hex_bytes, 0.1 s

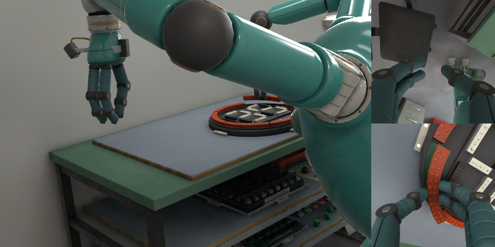R 221 388 1643, -3 100 -6, -37 -7 -92, 13, tips 0 -15 145, 12 16 146, -12 15 147. L -153 224 903, -2 100 -5, 35 5 94, 24, tips 0 21 145, 12 -20 146, -12 -20 146. Base. Camera 463, -2 27 96, 100 9 0

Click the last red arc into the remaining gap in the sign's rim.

8087F6807800800800FFF800800800800800800800800800800800800800800800D08800800800800800800800800800800800800
